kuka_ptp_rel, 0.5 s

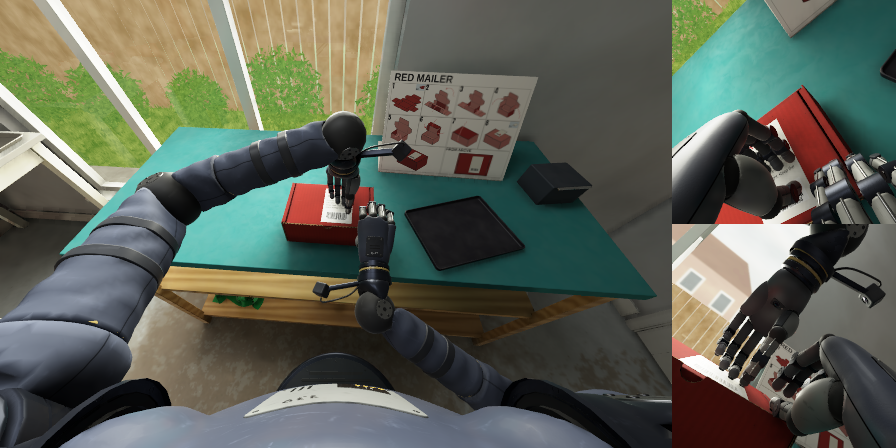R joints 3 21 -54 128 106 63 -110, 464 -69 902, 88 -5 -47, 47 -3 88, 7, tips 15 38 123, 21 60 126, 4 60 126, -12 61 121, -28 63 109. L joints 75 13 -73 97 56 -99 72, 501 -31 903, -27 2 -96, -96 6 27, 20, tips 15 -30 124, 22 -65 126, 4 -64 125, -13 -65 122, -27 -67 109. Torso joints 617. Base. Head 0 53. Camera 122 0 1321, 61 0 -79, 0 -100 0

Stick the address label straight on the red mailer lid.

R: PTP_REL {A1 0.00, A2 -0.06, A3 -0.02, A4 -0.03, A5 -0.04, A6 0.01, A7 -0.02}
R: GRIP(30.8)
R: SET_thumb({thumb_x -0.6, thumb_y -4.7, thumb_z -0.1})
L: PTP_REL {A1 1.00, A2 4.02, A3 -2.42, A4 10.03, A5 2.74, A6 -1.22, A7 6.90}
L: GRIP(20.7)
L: SET_index({index_x -1.2, index_y 0.0, index_z -0.6})
